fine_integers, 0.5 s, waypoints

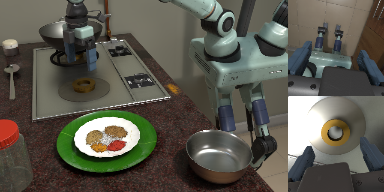R 69 -740 105, 0 0 -100, -85 -53 0, 94. L 296 -26 282, 0 0 -100, 0 -100 0, 94. Camera 979 -815 485, -83 26 -50, 30 95 0
6898,-73964,10475,27452,-15199,-38,9363,29622,-2587,28233,31411,1,5,9400

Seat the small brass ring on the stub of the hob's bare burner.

6942,-73960,11690,27461,-15200,-50,9363,29624,-2591,28233,31412,1,5,9400
